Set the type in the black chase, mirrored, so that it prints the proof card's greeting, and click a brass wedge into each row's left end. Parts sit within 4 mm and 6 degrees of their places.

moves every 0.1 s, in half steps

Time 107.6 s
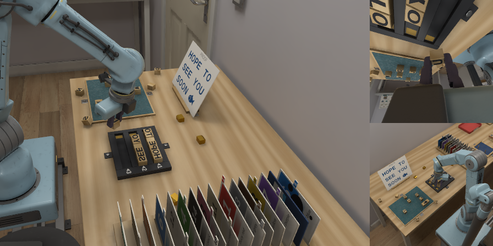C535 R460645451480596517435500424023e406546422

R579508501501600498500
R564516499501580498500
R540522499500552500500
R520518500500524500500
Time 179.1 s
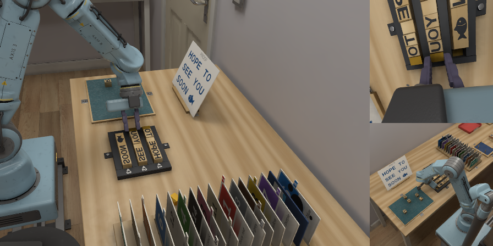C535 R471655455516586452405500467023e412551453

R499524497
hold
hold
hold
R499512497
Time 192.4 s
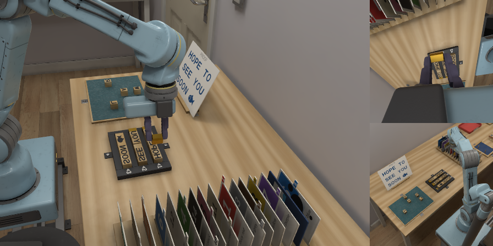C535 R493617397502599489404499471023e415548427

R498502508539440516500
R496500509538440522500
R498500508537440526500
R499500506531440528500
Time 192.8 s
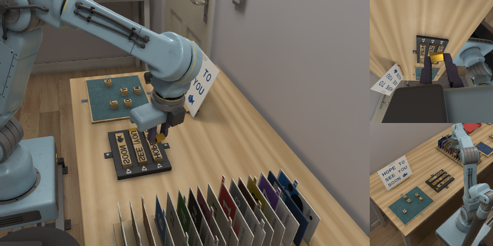C535 R493617398487598513424499436023e423552420

R498500505528440530500
R498502505526440534500
R498504505520448533500
R498506505513454530500
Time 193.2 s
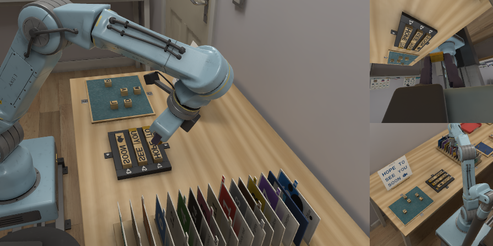C535 R492617399457588520458499409023e437561414

R499508506511456529500
R498508504508460530500
R498514504504466524500
R498520504502472519500
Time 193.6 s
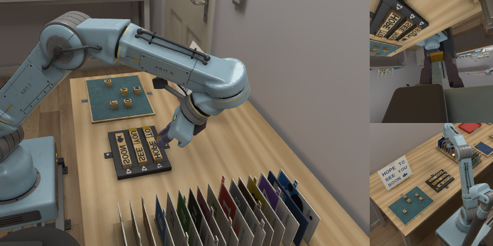C535 R492620401434575507489500401023e446568413

R498522504501474518500
R499524502500474520500e528522526
R497520501501476518500e530522551
R501528503500474520500e531526567
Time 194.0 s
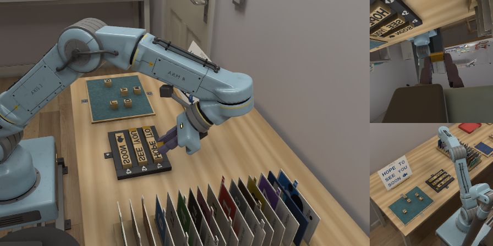C535 R492625401424564494508500400023e452573420

R500546504497470521500e531530554
R499566502494468522500
R499574502494474517500
R501576503497482512500
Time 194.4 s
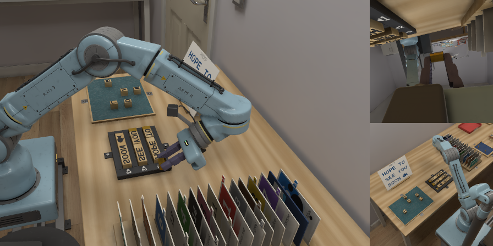C535 R492639402418552475529500404023e458579428

R502576501498490505500
R500572500498496504500
R500554500
R500536500
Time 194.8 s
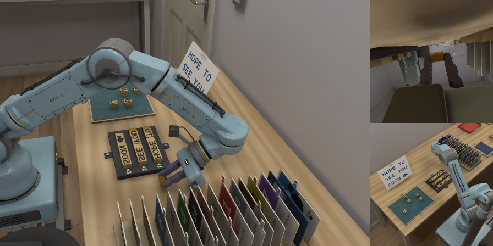C535 R492653402418549472532500405023e463586427

R500518500
hold
hold
hold
R500500500500498500500
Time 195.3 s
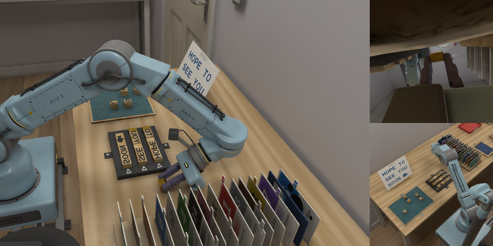C535 R492655402418550472532500405023e464587426

hold
hold
hold
hold
R498504499
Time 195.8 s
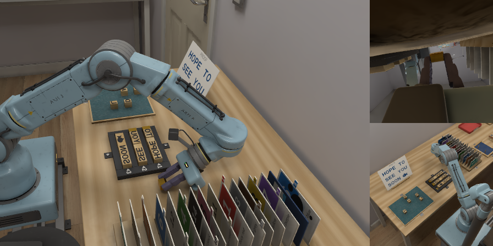C535 R492655402418550472533500405023e464587427

R498508499
R500510500
R500510500500502500500
R500508500
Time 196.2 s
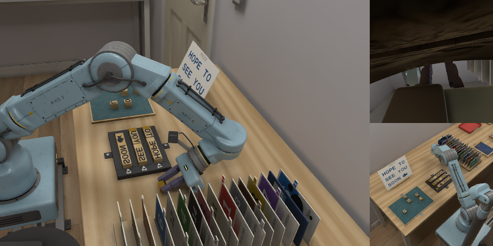C535 R491657402418550472532500405023e464588426

R500506500
R500506500
R499506497
R500506500
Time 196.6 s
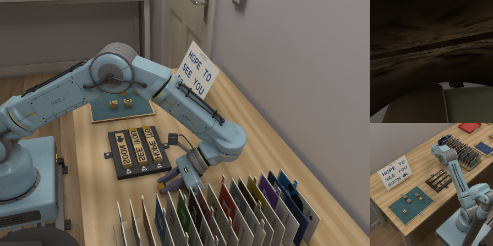C535 R491658401418550472532500405023e465588426

R500504500
R500500500
hold
hold
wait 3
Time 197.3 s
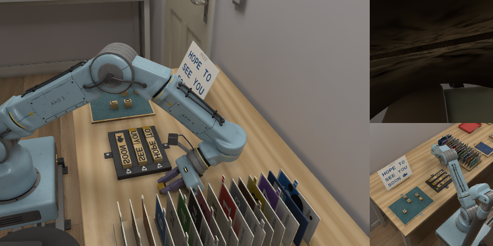C535 R491658401418550472532500405023e465588426

R500500500500500500510
R500500500500500500507
hold
hold
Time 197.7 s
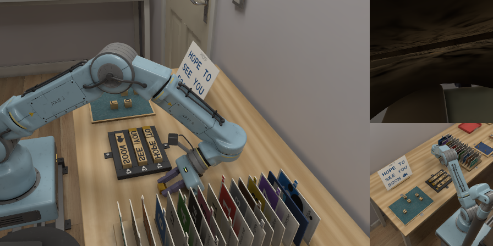C535 R491658401418550472532500405030e465588426

R499494502
R498482504
R498470504502500490504
R499458502511500466500
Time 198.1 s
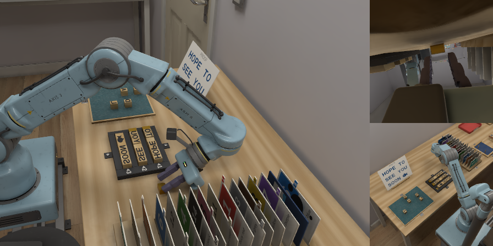C535 R491654402421555473532500405034e463585426

R496454498518500447500e420404459
R496470498522500437500e408406441
R500490500522500437500e406420431
R502494501520500437500e402432431
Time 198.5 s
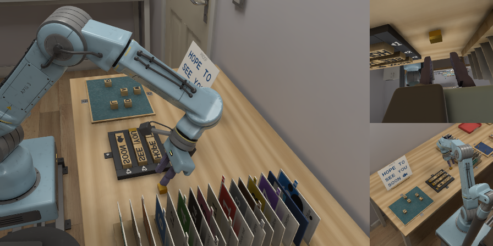C535 R491649402455588485532500405034e444566414

R501496503518500440500
R500498500519500443500e411448473
R500500500520498441500
R501502498519500445500
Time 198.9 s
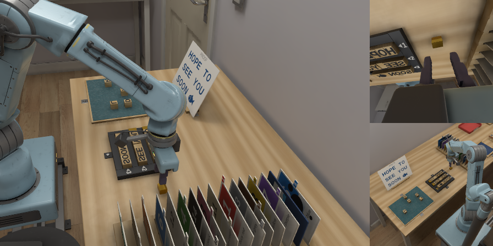C535 R491648402498600499532500405034e424554407

R500506500516500450500
R501508498517498453500
R499506497518498451500
R501514498514500454500
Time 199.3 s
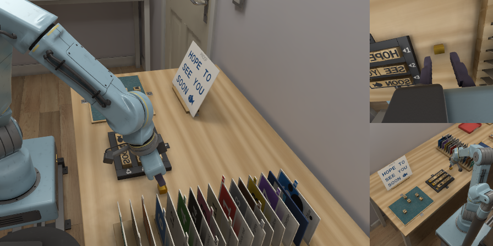C535 R491650402533594512532500405034e411550404

R501524498512500459500
R501520498509498476500
R500508496504500491500
hold
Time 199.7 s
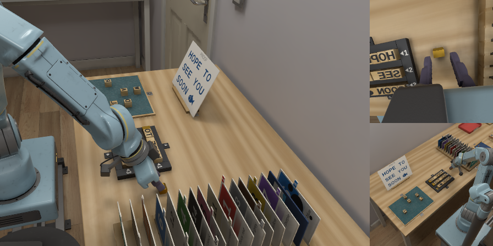C535 R491653402547587516532500405034e407551396

hold
hold
hold
R501512498
R500526496499500497500
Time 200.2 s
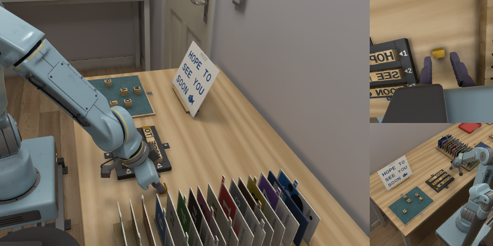C535 R491655402547587516532500405034e408551395

R501530498
R500524500
R500514500
R499508497
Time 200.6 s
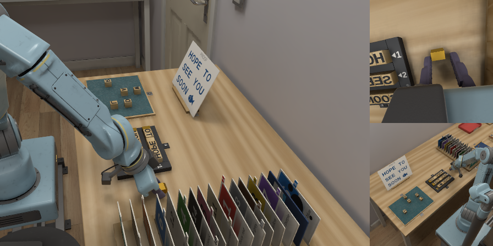C535 R491659401548586516532499405034e411554391

R500504500
hold
hold
hold
R500500500500500500481
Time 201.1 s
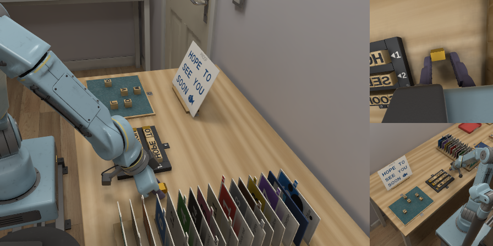C535 R491660402548586516532499405034e411554391

hold
hold
hold
hold
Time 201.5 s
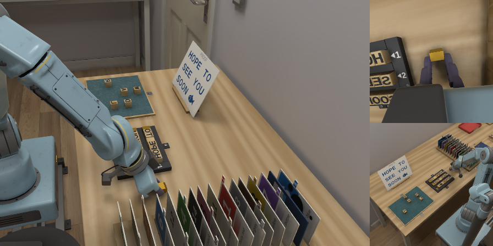C535 R491660402548586516532499405023e411554391

hold
R500490500
R500474500
R496454505498494505500
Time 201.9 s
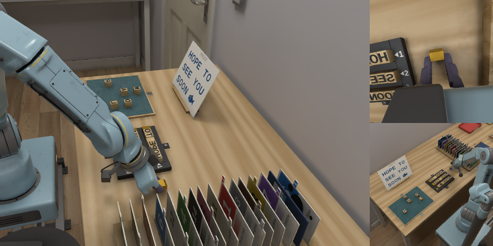C535 R491657401548586516532499405023e410553393

R489436515496486514500
R480438530489474524500
R466456546479458537500
R456472559470446546500
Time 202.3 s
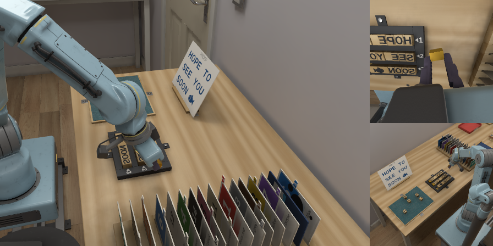C535 R485644409524596514555499417023e405548405

R449488563462440549500
R449498564454438547500
R449502569446436541500
R446500570440432536500
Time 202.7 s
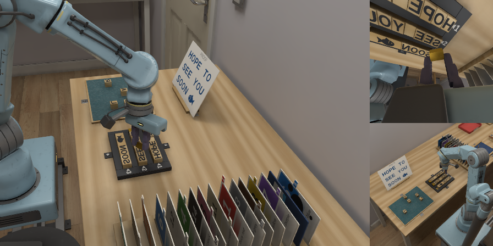C535 R475643422493599487584499446023e411548415

R446500570437432528500
R450502567436438519500
R451504563440442510500e532512554
R455504561441442504500e535516553
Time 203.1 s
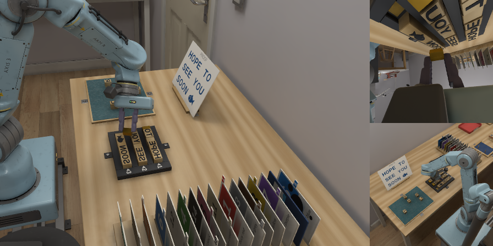C535 R463643438499577436600499498023e417549428

R457506555446446497500e540522558
R462514555448450494500
R471522540461464493500
R486526522480480495500e525522551
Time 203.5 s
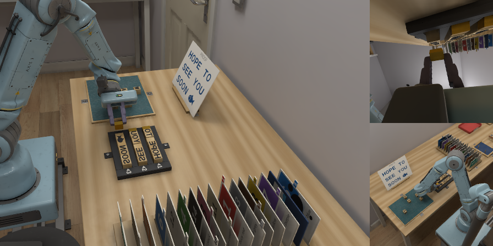C535 R456647449526552418595500530023e426555441

R495520506493492497500
R497508501498498499500
hold
R500500500
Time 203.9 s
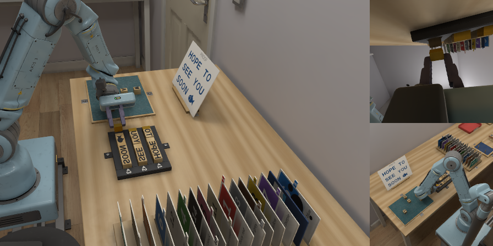C535 R455649449528550418595500532023e428556445

hold
hold
R500512500
R501524503
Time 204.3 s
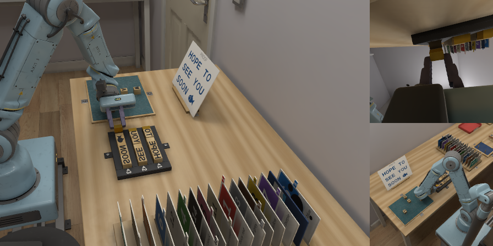C535 R455651449528550418595500532023e429557445

R501526503
R500524500
R500520500
R501516503
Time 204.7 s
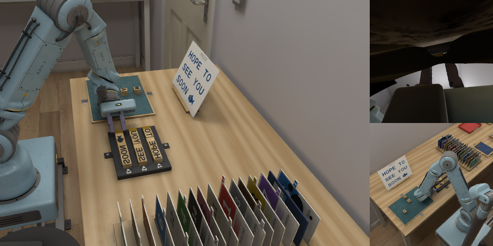C535 R455655449528549418595499532023e433560448

R502516501
R502520501
hold
R502516501503498503500
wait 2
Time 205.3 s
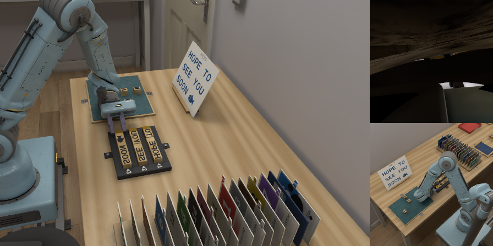C535 R455656449528548417595499532023e435561449

R502506501
R500500500
R500498500
hold
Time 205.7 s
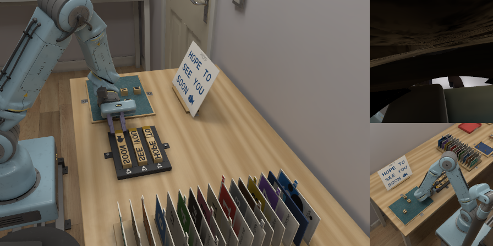C535 R455656449528550418595500532023e434561448

hold
R500498500500500500510
R500498500500500500507
hold
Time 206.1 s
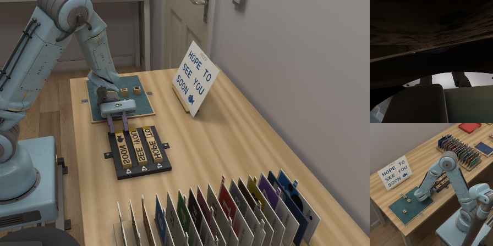C535 R455655449528550418595500532030e434560448

hold
R500494500
R498482499
R494466504508506502520
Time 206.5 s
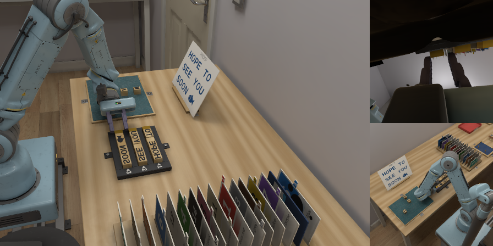C535 R455653449527551418595500532030e432559447

R489450515522516506500
R484442526538530509500
R477444536555542510500e425456437
R474448543565548508500
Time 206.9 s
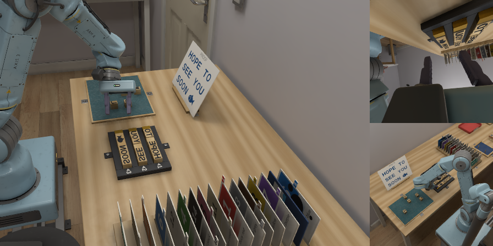C535 R451640456505576436600499506050e417550437

R476454544565548501500
R476458544563548496500
R477460540560544490500
R478462538557544486500
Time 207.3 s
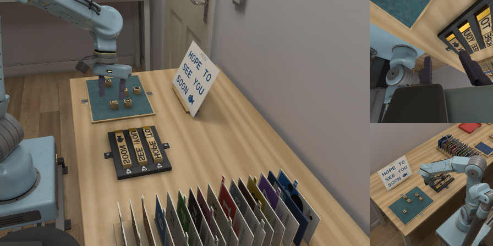C535 R446631465494597478596499471050e394543431

R481470531546536486500
R487478523533526486500
R493486515519516491500
hold
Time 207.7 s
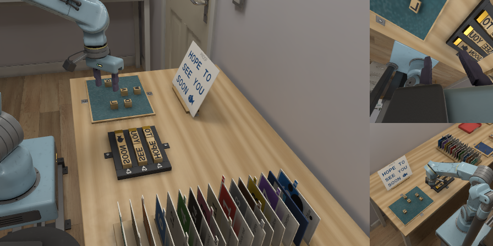C535 R444626469501600500589499455050e376542435

hold
hold
hold
hold
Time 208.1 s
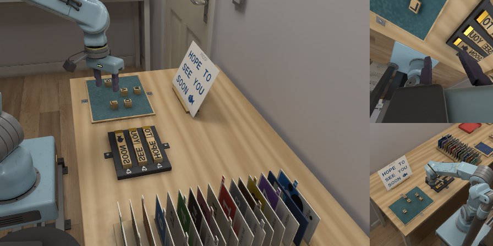C535 R444626469500600500589499455050e376542435

hold
hold
hold
hold
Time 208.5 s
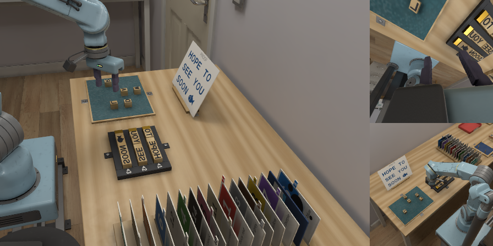C535 R444626469500600500589500455050e377542435

done
